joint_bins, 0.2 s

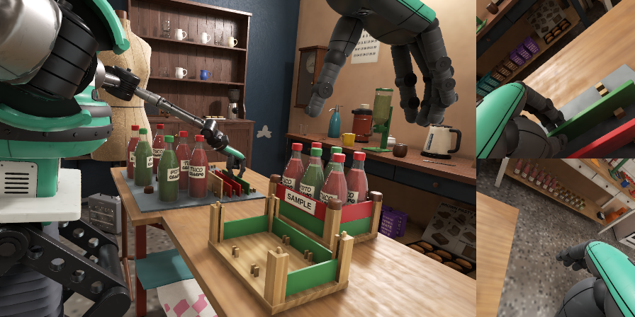R joints 70 117 -40 130 -88 74 -138, 355 -423 359, 0 1 -100, 94 -35 -1, 96, tips 15 -12 123, 21 106 124, 4 106 125, -13 107 122, -28 104 102. L joints 90 61 -111 82 62 -30 43, 604 371 45, 5 0 -100, -100 -1 -5, 2, tips 15 -38 124, 24 -54 126, 6 -55 125, -10 -40 64, -21 -39 57. Torso joints 265. Base. Camera 78 -663 368, 45 87 -21, 89 -45 6

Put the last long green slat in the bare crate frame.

128 128 128 128 128 128 128 255 128 128 128 128 128 128 128 128 128 128 128 128 128 128 128 130 130 129 130 130 125 126 0 128 128 128 128 129 128 128 128 128 128 128 126 128 128 127 128 128 128 128
